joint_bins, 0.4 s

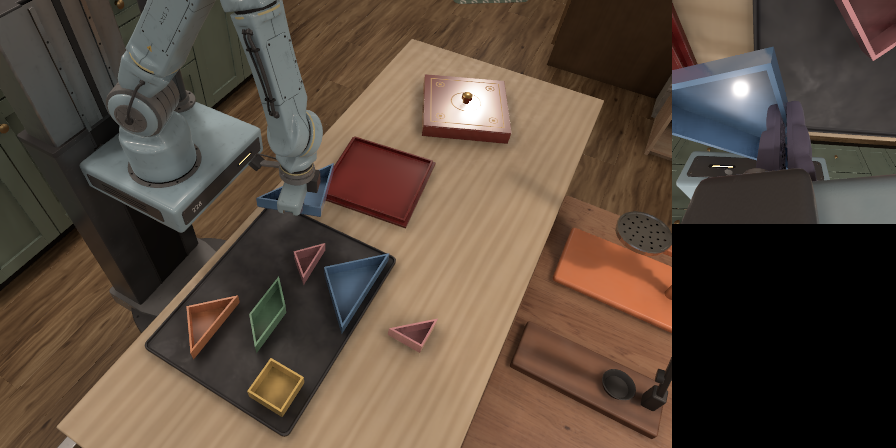R joints -18 27 -17 134 15 24 -42, 418 22 85, 0 -1 -100, 32 -95 1, 3. Torso joints 532. Base. Camera 818 -542 881, -30 55 -78, 87 50 1

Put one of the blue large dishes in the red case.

58 143 99 104 151 151 224 0 128 128 128 128
